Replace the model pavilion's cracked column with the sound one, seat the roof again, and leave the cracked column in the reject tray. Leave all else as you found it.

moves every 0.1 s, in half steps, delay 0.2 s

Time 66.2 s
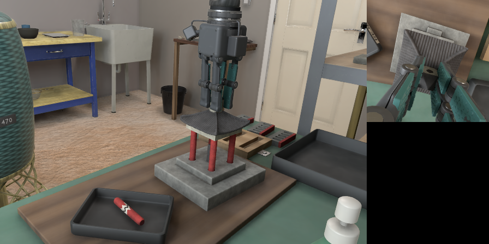C521 R521549410500600500575500566021e407470378

hold
hold
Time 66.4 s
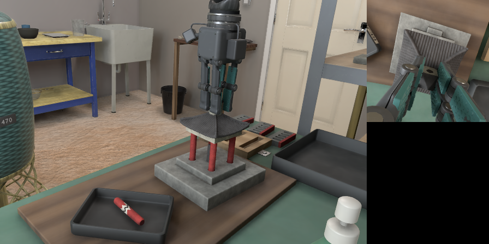C521 R521550410500600500575500566021e407471376

hold
R498502501500500500516
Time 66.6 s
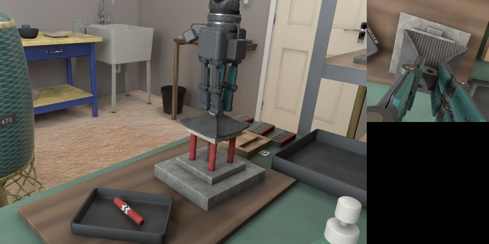C521 R521550410500600500575500566021e407471376

hold
R500500500
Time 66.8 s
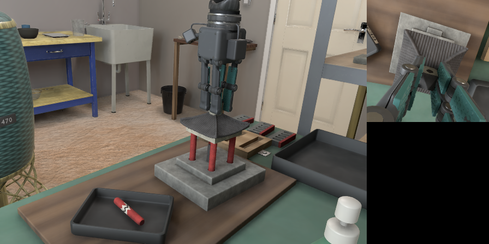C521 R521550410500600500575500566023e407471376

hold
R501492502
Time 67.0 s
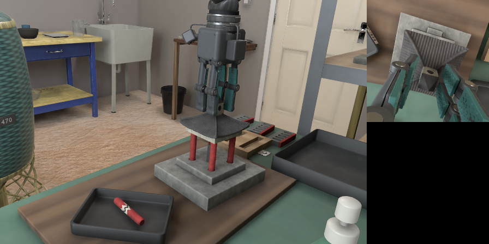C521 R521550410500600500575500566037e407471376

R500480500
R498462501500500500540
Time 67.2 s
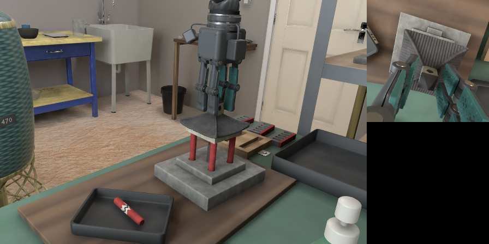C521 R521550410500600500575500566037e407471376

R499446503500500500540
R501436502500500500540e490488509
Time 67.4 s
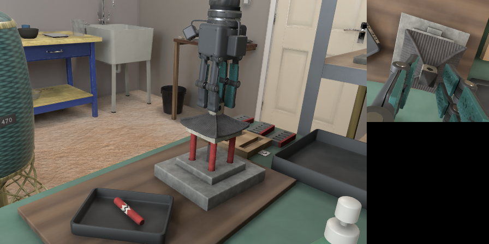C521 R521546410500600500575500566039e407470377

R500432500500500500540e490488509
R499440498500500500533e493488511
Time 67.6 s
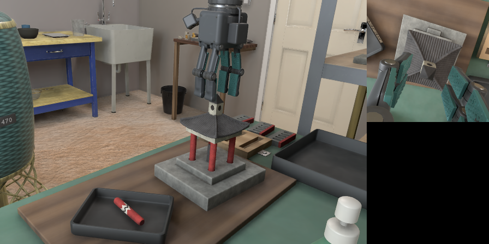C521 R521541410500600500575500566068e406469378

R500454500e495490510
R501474502e498496507
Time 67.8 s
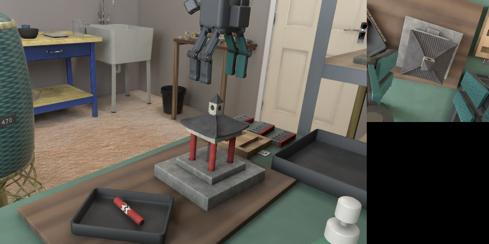C521 R521532410500600500575500566112e405467379

R501490502e501500502
hold
